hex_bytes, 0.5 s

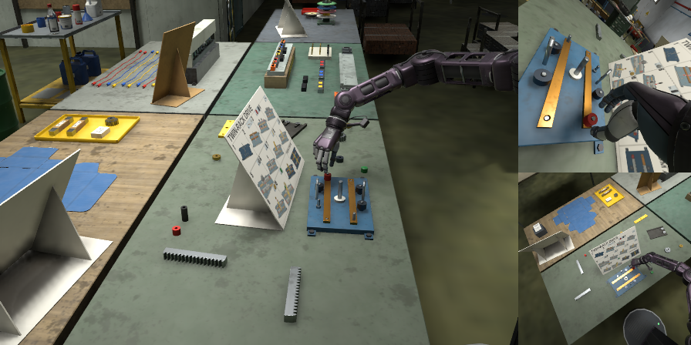R 198 671 1320, -3 100 0, -62 -2 -79, 33, tips 13 16 105, 20 63 106, 6 62 105, -8 34 55, -18 32 50. Base. Camera 739, -1 46 89, 100 2 0

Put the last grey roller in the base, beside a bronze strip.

6A037A62A8238199A78197FF7DB80080082680080083280D800800800800800800800800800
